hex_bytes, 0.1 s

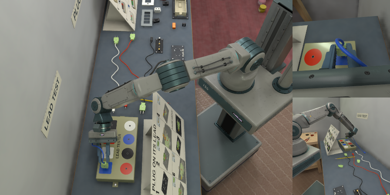R -179 1135 429, 3 58 -82, -100 3 -1, 20. Base. Camera 1238, 0 84 54, 100 1 0

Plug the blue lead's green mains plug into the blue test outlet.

7E37FE80C800800800FDB800800800
